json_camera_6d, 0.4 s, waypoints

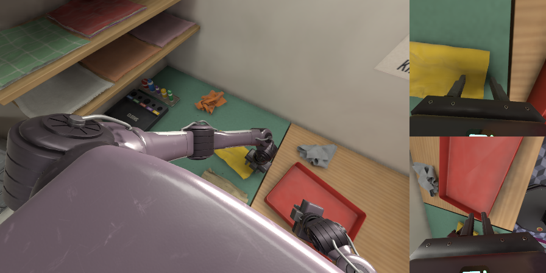R 344 278 616, 18 13 98, -37 93 -5, 17. L 244 157 847, -3 47 88, 72 62 -31, 56. Base. Head 35 59. Camera 834, 0 -51 -86
{"right": {"position": [0.344, 0.278, 0.616], "rotation": [0.911, 0.353, -0.213, -0.371, 0.927, -0.053], "gripper": 0.017}, "left": {"position": [0.244, 0.157, 0.847], "rotation": [0.696, -0.624, 0.355, 0.717, 0.623, -0.312], "gripper": 0.056}, "base": [0.000, 0.000, 0.000], "head": [0.608, 1.037]}

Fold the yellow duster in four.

{"right": {"position": [0.344, 0.278, 0.616], "rotation": [0.911, 0.353, -0.213, -0.371, 0.927, -0.053], "gripper": 0.017}, "left": {"position": [0.246, 0.164, 0.855], "rotation": [0.696, -0.620, 0.362, 0.717, 0.620, -0.317], "gripper": 0.056}, "base": [0.000, 0.000, 0.000], "head": [0.608, 1.037]}
